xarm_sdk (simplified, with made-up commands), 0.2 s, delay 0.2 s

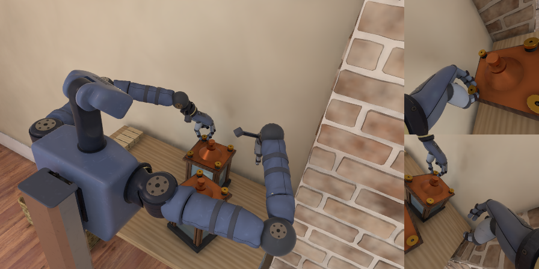R 476 -366 1204, 5 2 -100, 94 34 6, 37, tips 15 21 125, 23 72 125, 6 73 125, -10 40 66, -21 39 59. L 612 -69 1073, 3 -3 -100, -65 76 -5, 17, tips 17 -32 124, 23 -63 124, 6 -64 125, -10 -40 59, -21 -40 54. Base. Camera -450 -606 1994, 71 36 -61, 51 -86 7
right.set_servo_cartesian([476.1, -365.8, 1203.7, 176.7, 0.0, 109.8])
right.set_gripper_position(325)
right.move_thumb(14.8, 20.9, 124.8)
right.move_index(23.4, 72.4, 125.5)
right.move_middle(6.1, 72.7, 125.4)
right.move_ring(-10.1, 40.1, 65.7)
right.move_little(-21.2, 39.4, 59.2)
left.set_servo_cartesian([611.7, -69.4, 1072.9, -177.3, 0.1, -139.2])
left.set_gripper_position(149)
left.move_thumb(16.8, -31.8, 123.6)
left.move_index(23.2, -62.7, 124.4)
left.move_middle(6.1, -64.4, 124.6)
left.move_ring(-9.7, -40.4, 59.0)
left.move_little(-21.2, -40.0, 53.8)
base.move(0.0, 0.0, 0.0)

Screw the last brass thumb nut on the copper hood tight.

right.set_servo_cartesian([476.5, -365.8, 1203.2, 176.8, 0.0, 109.8])
right.move_thumb(14.6, 20.5, 124.8)
right.move_index(23.4, 72.8, 125.5)
right.move_middle(6.3, 73.1, 125.5)
right.move_ring(-10.2, 40.0, 65.7)
right.move_little(-20.9, 39.4, 59.2)
left.set_servo_cartesian([615.3, -69.3, 1072.8, -177.3, 0.0, -172.9])
left.set_gripper_position(20)
left.move_thumb(15.7, -52.0, 115.6)
left.move_index(22.5, -54.2, 122.0)
left.move_middle(6.1, -53.8, 120.6)
left.move_ring(-9.7, -41.5, 56.9)
left.move_little(-21.3, -41.2, 51.4)
base.move(0.1, 0.0, 0.0)
